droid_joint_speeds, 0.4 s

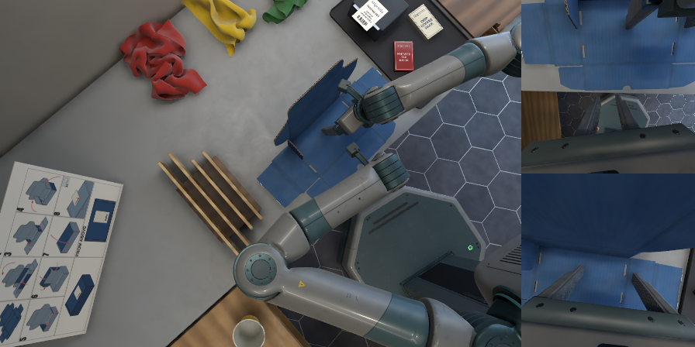R joints 79 2 -92 87 67 -84 73, 605 118 777, 20 5 -98, 22 -98 0, 114. L joints 85 45 -101 135 78 -83 110, 421 189 793, 0 0 -100, 34 -94 0, 35. Torso joints 619. Base. Camera 492 464 1858, 9 -6 -99, -52 -85 0

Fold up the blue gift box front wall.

[-0.01, 0.00, 0.00, -0.01, -0.01, 0.01, 0.00, 0.10, -0.08, -0.01, -0.04, -0.05, -0.11, 0.04, -0.06, 0.72, 0.000, 0.000, 0.000, 0.000]
